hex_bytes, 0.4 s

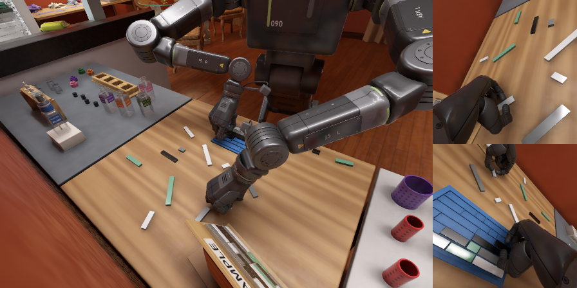R 8 479 572, 3 99 16, -63 14 -77, 7, tips 18 31 107, 18 63 108, 6 43 74, -10 40 65, -21 39 59. L -1 489 305, 13 99 2, 98 -13 12, 3, tips 18 -33 106, 18 -58 108, 7 -44 65, -10 -41 58, -22 -40 52. Base. Camera 490, -4 67 74, 100 6 0

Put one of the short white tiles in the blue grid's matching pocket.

6F87787FD7588C07CEED3800800800800800800800800800800800800800800800800800800800800800FFF800800800800800800800800800800800800800800800800800800
